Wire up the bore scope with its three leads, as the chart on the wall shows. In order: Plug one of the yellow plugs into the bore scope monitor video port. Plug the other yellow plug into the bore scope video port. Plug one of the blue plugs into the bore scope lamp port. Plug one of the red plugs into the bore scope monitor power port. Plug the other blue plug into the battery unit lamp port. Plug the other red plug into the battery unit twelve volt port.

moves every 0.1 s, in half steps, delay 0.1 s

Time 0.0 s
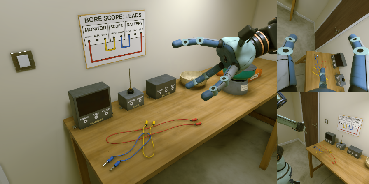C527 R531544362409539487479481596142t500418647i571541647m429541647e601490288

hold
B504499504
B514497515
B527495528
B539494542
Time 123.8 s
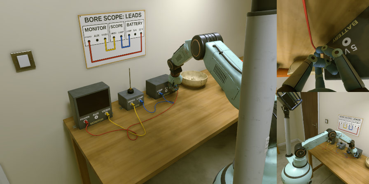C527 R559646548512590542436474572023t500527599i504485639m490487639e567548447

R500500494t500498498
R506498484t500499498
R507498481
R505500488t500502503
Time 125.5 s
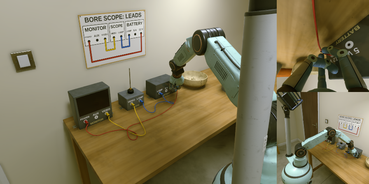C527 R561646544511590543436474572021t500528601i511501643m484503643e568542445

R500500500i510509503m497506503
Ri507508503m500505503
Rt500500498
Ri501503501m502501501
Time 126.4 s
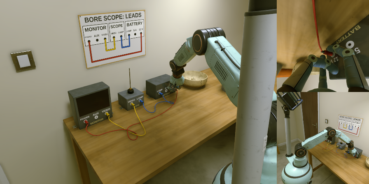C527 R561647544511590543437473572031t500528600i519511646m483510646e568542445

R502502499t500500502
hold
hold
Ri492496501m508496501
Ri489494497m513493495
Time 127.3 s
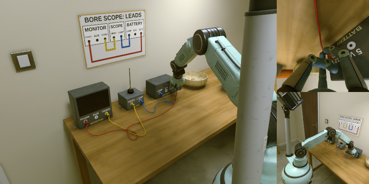C527 R561647544510590543437472572014t500528602i510504644m494502643e568542445

Ri486496493m516495489
Ri486497493
Rt500500498
Ri487498494
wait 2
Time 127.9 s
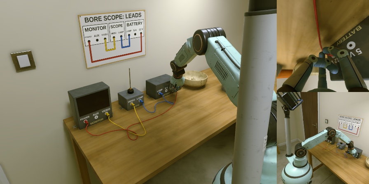C527 R561647544510590543437472572013t500528601i509502644m494501643e568542445

R497502503502500499500
R494502508
R491500513
R490500515
R488500518t500500502
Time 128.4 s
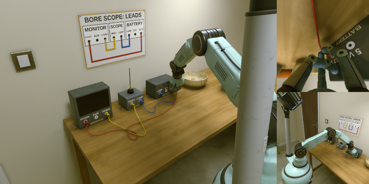C527 R561648545510589544437472572013t500528600i509499643m494497642e568543446

R486498518i488505496m515502492
R485498521t500500499i488507497m515505493
R483498521t500499498i489510499m514507495
Ri487508497m516506492
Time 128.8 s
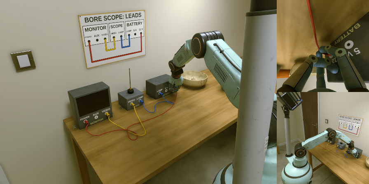C527 R560648547511590543437473573018t500528602i509492641m494491639e567546447

Rm516507493
R495496505
R503498495
R509500487
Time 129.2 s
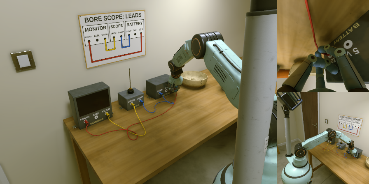C527 R559648547511589543437472572019t500527600i508490640m493489639e567546447

R512500484
R507500488
Rt500501502i488500494m517498489
R501500498t500500499i488497493m517496488
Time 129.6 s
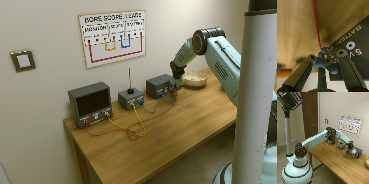C527 R561648544510589544437472572011t500527600i507500643m493499643e568542445

Rm517495488
Rt500500499
Ri498501499m506500497
Ri507504499m492505500
Rt500500501
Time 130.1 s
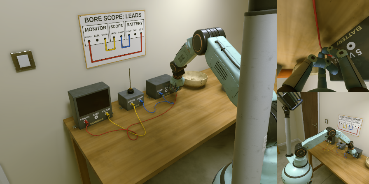C527 R561648544510589544437472572012t500528600i508501643m494499642e568542445

Ri508504499m492504499
Rt500500502i509506501m489506503
Ri508507503m494505504
Ri505505504m498504504
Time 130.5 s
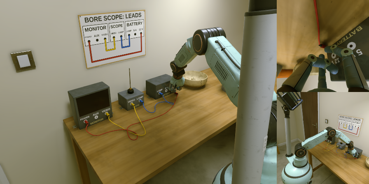C527 R561648544510589544437472572024t500528601i516506642m485505642e568542445

Rt500500498i501503503m501502502
Rm502501501
hold
hold
R508480492499502502500
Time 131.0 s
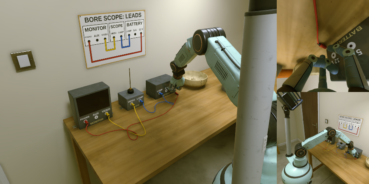C527 R561648544510589544437472572031t500528600i520511646m483509646e568542445

R515462486495502505500t500500501
R516466489489504513500
R512478499481506522500t500500502
R508486506478506525500
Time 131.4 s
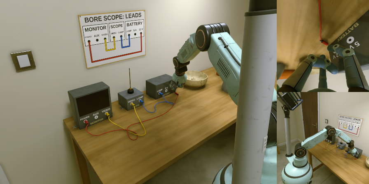C527 R564642542506591540440471575031t500528601i520511646m483509646e571538444

R506488507478504525500
R505488505482504524500
R505490503486504518500
R502496501493502510500
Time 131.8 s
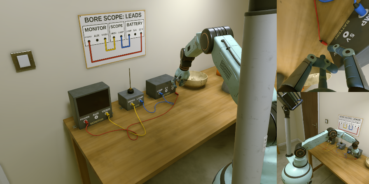C527 R564639542491596526448473581031t500528602i520511646m483509646e577542447

hold
hold
hold
R502532501498502501500
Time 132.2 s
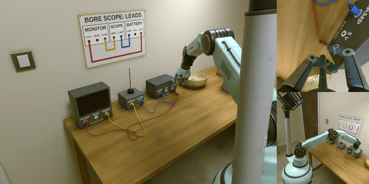C527 R565639542487597523450474583031t500528602i520511646m483509646e578544448

R502562501498504501500
R502568501500504500500
R500556500
R499538498500502500500
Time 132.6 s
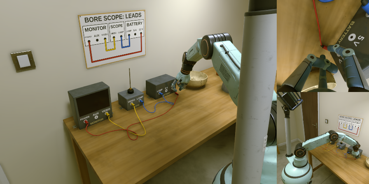C527 R565649542487597522452475584031t500528602i520511646m483509646e578549450

R500526500
hold
R500504500
hold
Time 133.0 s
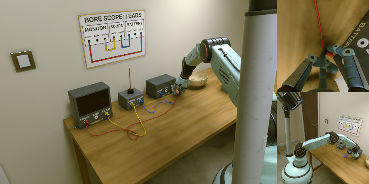C527 R565655542487597522453475584031t500528602i520511646m483509646e578553452

hold
Ri492496501m508496500
Ri489494498m513493495
Ri488493497m514492494
Ri487492494m515492491
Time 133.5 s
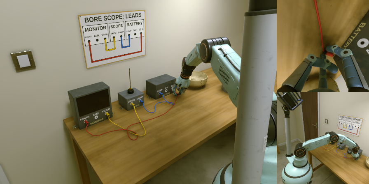C527 R565655542487597522453475584019t500528602i513507646m491505645e578553452

Ri487493494m514493491
Ri486495493m515494490
Ri487498494
Rt500500498i488499495m515498491
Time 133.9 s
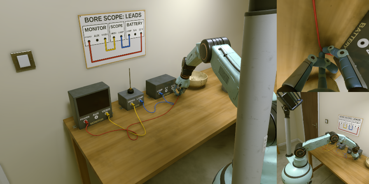C527 R565655542487597522453475584013t500528602i510501644m494499642e578553452

hold
hold
R500482494503498497500
R500468485506496492500
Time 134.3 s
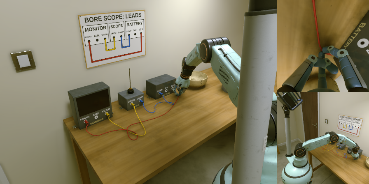C527 R565655542487597522452475584013t500528600i510501644m494499642e578551451

R495472481512492484500
R488488478516488477500
R486496479520486474500
R486496479520486474500
